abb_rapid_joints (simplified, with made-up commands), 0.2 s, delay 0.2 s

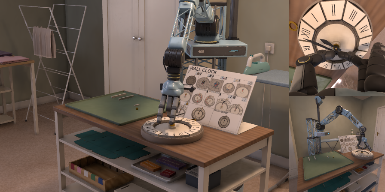R joints 22 59 -2 76 1 43 1, 811 -319 93, 3 -2 -100, 91 -42 4, 8, tips 0 -17 158, 30 113 167, 0 14 160, -30 110 169. Torso joints 621. Base. Camera 2712 -592 708, -96 7 -26, 7 100 0
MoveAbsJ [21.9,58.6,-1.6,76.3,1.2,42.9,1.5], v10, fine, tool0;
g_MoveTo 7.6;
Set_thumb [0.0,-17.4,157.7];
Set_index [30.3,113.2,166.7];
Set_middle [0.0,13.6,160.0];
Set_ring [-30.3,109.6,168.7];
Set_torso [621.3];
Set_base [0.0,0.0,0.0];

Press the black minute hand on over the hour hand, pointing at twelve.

MoveAbsJ [21.7,59.2,-1.8,76.1,1.4,42.5,2.2], v20, fine, tool0;
g_MoveTo 0.0;
Set_thumb [0.0,-16.1,157.1];
Set_index [30.3,116.5,163.6];
Set_middle [0.0,10.8,158.8];
Set_ring [-30.3,109.6,168.8];
Set_base [0.0,-0.1,0.0];
